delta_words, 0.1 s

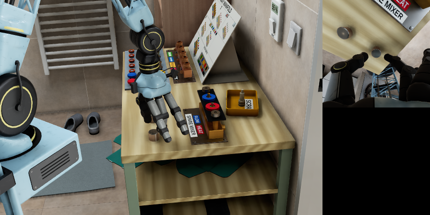R -62 661 1134, 0 100 1, 56 0 -83, 45, tips 0 -35 176, 30 124 157, 0 33 178, -30 123 159. Camera 724, -3 47 88, 100 6 0

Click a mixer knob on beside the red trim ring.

R down 3 tipaway 0 close 1t500501500i500500500m500499500r500503497
